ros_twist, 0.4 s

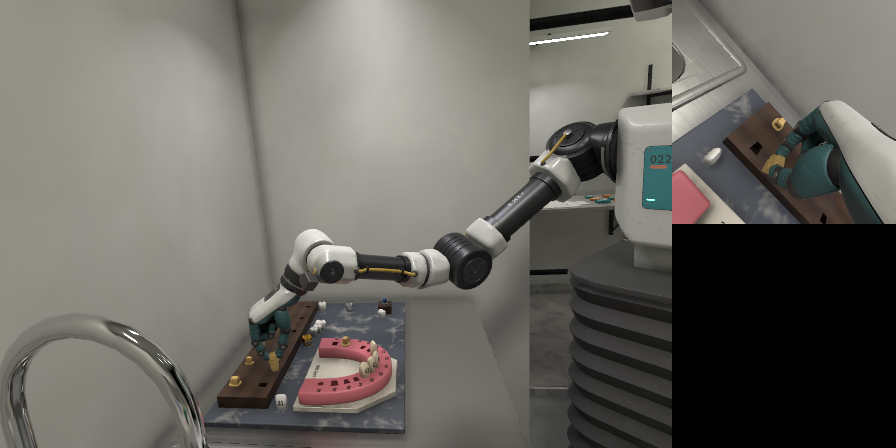R 629 -462 92, 0 -1 -100, 88 -47 1, 1, tips 15 36 124, 16 60 125, 7 44 67, -10 40 59, -21 39 53. Base. Camera 907 238 486, -54 -82 -19, -82 56 -9

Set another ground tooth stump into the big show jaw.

twist: {linear: {x: -0.086, y: -0.004, z: 0.010}, angular: {x: 0.00, y: 0.01, z: 0.70}}
gripper: {position: 0.000}
thumb: {thumb_x: 0.000, thumb_y: 0.000, thumb_z: 0.000}
index: {index_x: 0.000, index_y: 0.000, index_z: 0.000}
middle: {middle_x: 0.000, middle_y: 0.003, middle_z: -0.007}
ring: {ring_x: 0.000, ring_y: 0.000, ring_z: 0.000}
little: {little_x: -0.001, little_y: 0.003, little_z: -0.003}
cmd_vel: {linear: {x: 0.000, y: 0.000}, angular: {z: 0.000}}
